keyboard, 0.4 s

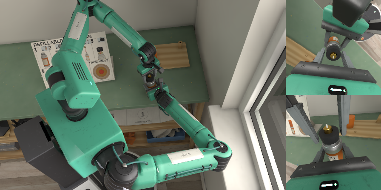R -56 1235 826, -40 42 81, 90 1 44, 57. L -58 1176 830, 0 100 -1, -83 0 -56, 56. Base. Camera 1327, -7 85 52, 100 8 0

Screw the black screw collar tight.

R> x10 L> q1 x40
